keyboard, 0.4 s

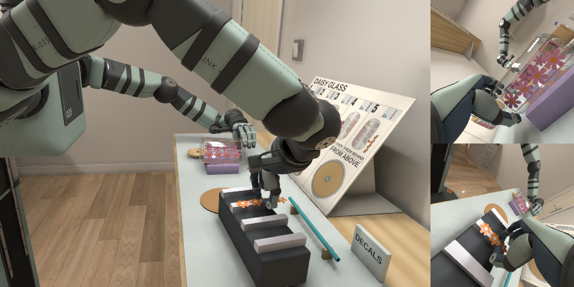R 96 275 473, -1 100 0, -30 0 96, 9, tips 14 23 90, 15 54 92, 6 37 55, -8 35 49. L 92 294 805, 10 68 -73, -13 73 67, 58, tips 13 -4 105, 18 -79 105, 4 -72 105, -10 -70 102. Base. Camera 356, 1 32 95, 100 -3 0

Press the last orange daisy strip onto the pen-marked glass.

R> x9 L> s1 x14 thumb 1 -1 -1 index -1 1 0
